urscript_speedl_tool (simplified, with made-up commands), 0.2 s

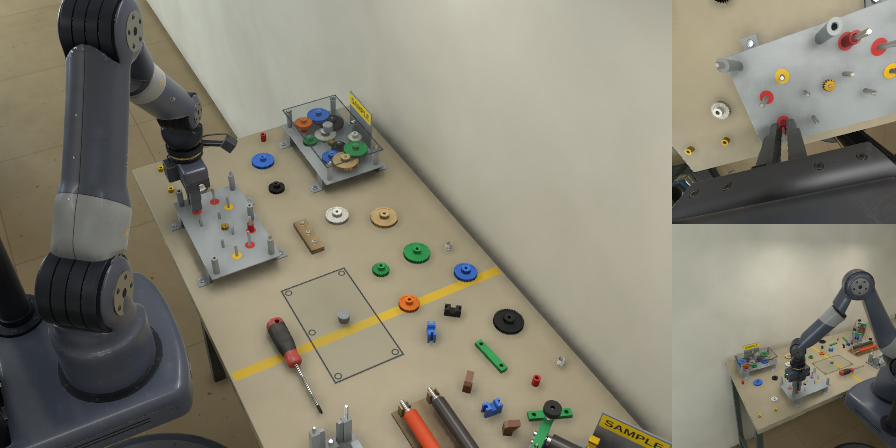R -290 1026 1122, 0 100 -1, 45 -1 -89, 11. Base. Camera 1907, 0 70 72, 100 1 0

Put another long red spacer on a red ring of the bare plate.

speedl(in_tool([-0.003, -0.002, 0.026, 0.00, 0.00, 0.00]), a=5)
rq_move(254)
set_base([0.000, 0.000, 0.00])
